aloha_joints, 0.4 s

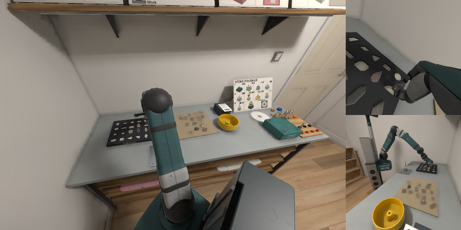R joints 32 30 102 11 9, 587 -300 824, 6 8 -100, 78 -63 0, 6, tips 15 32 125, 15 61 126, 7 44 64. Torso joints 480. Base. Head -51 39. Camera -6 106 1443, 49 -60 -63, -78 -63 0
[0.551, 0.518, 1.784, 0.191, 0.162, 0.06, 0.015, 0.032, 0.125, 0.015, 0.061, 0.126, 0.007, 0.044, 0.064, 0.480, 0.000, 0.000, 0.000, -0.891, 0.680]

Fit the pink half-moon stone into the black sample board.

[0.526, 0.560, 1.771, 0.160, 0.173, 0.00, 0.016, 0.040, 0.122, 0.016, 0.053, 0.123, 0.007, 0.044, 0.063, 0.480, 0.000, 0.000, 0.000, -0.890, 0.681]
